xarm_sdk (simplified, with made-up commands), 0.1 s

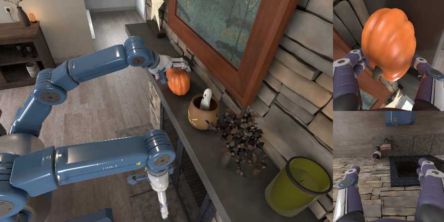R 547 -225 1335, 0 0 -100, 0 100 0, 126, tips 0 -75 146, 12 74 147, -12 74 147. L 748 139 1514, 74 23 -64, -67 34 -66, 94, tips 0 61 146, 12 -52 147, -12 -48 147. Camera 459 -492 1963, 27 67 -69, 94 -34 4
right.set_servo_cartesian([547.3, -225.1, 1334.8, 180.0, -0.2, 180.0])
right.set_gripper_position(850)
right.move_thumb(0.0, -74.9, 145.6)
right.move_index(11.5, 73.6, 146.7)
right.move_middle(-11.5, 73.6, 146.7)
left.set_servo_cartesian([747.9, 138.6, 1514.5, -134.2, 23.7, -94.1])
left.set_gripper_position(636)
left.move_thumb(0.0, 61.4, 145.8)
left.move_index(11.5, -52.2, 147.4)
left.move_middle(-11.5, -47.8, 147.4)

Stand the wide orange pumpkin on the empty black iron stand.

right.set_servo_cartesian([546.9, -225.0, 1335.1, 180.0, -0.1, 180.0])
left.set_servo_cartesian([744.0, 140.1, 1523.2, -133.8, 23.7, -94.0])
left.set_gripper_position(535)
left.move_thumb(0.0, 29.4, 145.8)
left.move_index(11.5, -30.0, 146.8)
left.move_middle(-11.5, -27.8, 145.4)
